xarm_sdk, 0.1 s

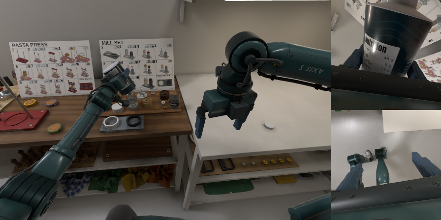R 343 -236 193, 0 0 -100, 0 -100 0, 110. L 765 21 184, 94 -34 0, 29 82 -48, 79. Base. Camera 112 -22 494, 74 -20 -64, -26 -97 0
right.set_servo_cartesian([343.0, -236.1, 192.8, -180.0, 0.0, 0.0])
right.set_gripper_position(850)
left.set_servo_cartesian([764.8, 20.8, 184.3, -90.4, 61.0, -109.9])
left.set_gripper_position(612)
base.move(0.0, 0.0, 0.0)

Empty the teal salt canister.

left.set_servo_cartesian([765.9, 24.7, 182.3, -89.8, 57.5, -109.4])
left.set_gripper_position(536)
